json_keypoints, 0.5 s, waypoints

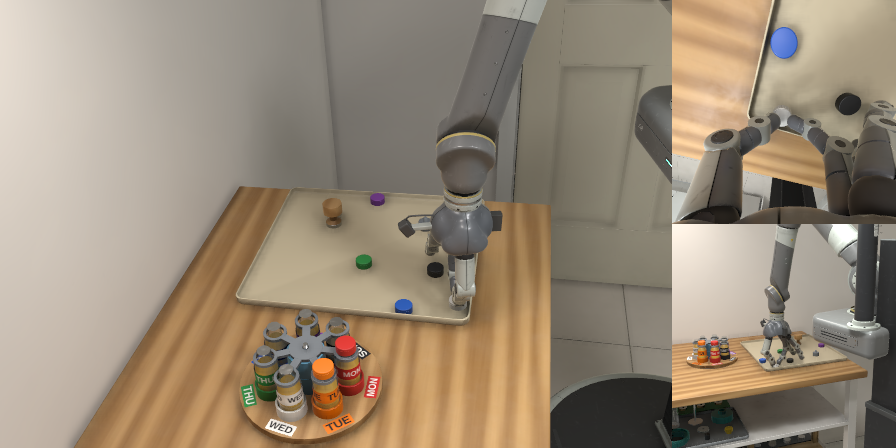R 485 80 38, 3 1 -100, 2 -100 -1, 8, tips 0 -17 175, 30 114 166, 0 15 177, -30 111 167. Camera 649 1055 864, 3 -82 -57, -100 2 -8
{"arm": {"points": [481.1, 78.1, 157.8, 484.4, 93.8, 38.1, 485.0, 65.7, 37.7], "thumb": [0.0, -16.9, 174.7], "index": [30.3, 114.4, 165.7], "middle": [0.0, 14.5, 177.3], "ring": [-30.3, 110.7, 167.5]}}

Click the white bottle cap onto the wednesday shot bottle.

{"arm": {"points": [481.3, 78.5, 164.4, 484.6, 90.1, 44.6, 485.1, 70.1, 44.3], "thumb": [0.0, -6.8, 170.5], "index": [30.3, 112.6, 166.8], "middle": [0.0, -2.6, 169.7], "ring": [-30.3, 103.1, 172.2]}}
